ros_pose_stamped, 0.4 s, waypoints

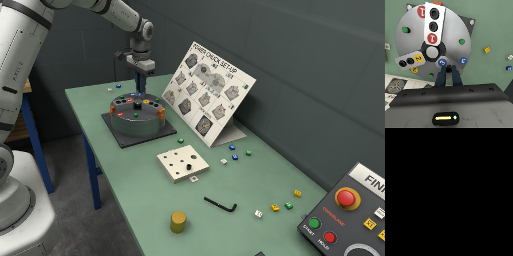R 585 255 1000, 0 0 -100, -19 98 0, 13. Base. Camera 146 -556 1474, 55 60 -58, 79 -61 12
pose: {position: {x: 0.5854, y: 0.2550, z: 1.0004}, orientation: {x: -0.097, y: 0.995, z: 0.000, w: 0.001}}
gripper: {position: 0.0134}
base: {forward: 0.0000, left: 0.0000, turn_left: 0.000}

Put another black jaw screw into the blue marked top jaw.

pose: {position: {x: 0.5854, y: 0.2550, z: 0.9924}, orientation: {x: -0.096, y: 0.995, z: -0.001, w: 0.003}}
gripper: {position: 0.0001}
